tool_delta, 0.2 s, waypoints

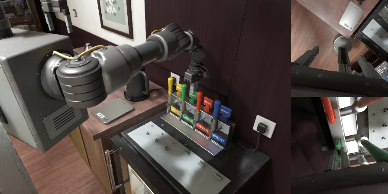R 230 555 934, 0 100 1, -80 0 -60, 8. L -385 207 932, 0 100 0, 87 0 -50, 110. Base. Camera 766, -2 53 85, 100 4 0

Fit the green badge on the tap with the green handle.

R500500500500500500540 L500500500 B500500500
